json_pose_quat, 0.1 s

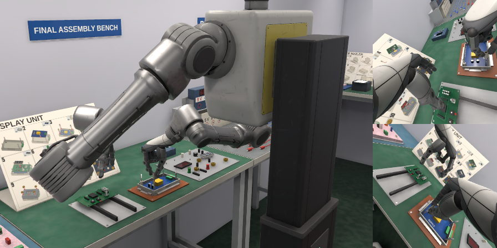R 388 68 890, 5 2 -100, 94 34 5, 0, tips 17 40 134, 17 61 135, 7 48 68, -11 46 60. L 505 180 909, 0 0 -100, -65 76 0, 87, tips 10 1 134, 26 -102 135, 7 -102 136, -11 -43 71. Base. Camera -497 898 1418, 64 -72 -28, -75 -66 0
{"right": {"position": [0.388, 0.068, 0.890], "rotation": [0.016, 0.573, 0.819, 0.021], "gripper": 0.000, "thumb": [0.017, 0.040, 0.134], "index": [0.017, 0.061, 0.135], "middle": [0.007, 0.048, 0.068], "ring": [-0.011, 0.046, 0.060]}, "left": {"position": [0.505, 0.180, 0.909], "rotation": [0.001, 0.344, -0.939, 0.001], "gripper": 0.087, "thumb": [0.010, 0.001, 0.134], "index": [0.026, -0.102, 0.135], "middle": [0.007, -0.102, 0.136], "ring": [-0.011, -0.043, 0.071]}, "base": [0.000, 0.000, 0.000]}

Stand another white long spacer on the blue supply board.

{"right": {"position": [0.388, 0.069, 0.890], "thumb": [0.016, 0.048, 0.132], "index": [0.018, 0.054, 0.133], "ring": [-0.011, 0.046, 0.061]}, "left": {"position": [0.506, 0.180, 0.909], "gripper": 0.086, "middle": [0.007, -0.103, 0.136], "ring": [-0.011, -0.044, 0.071]}}
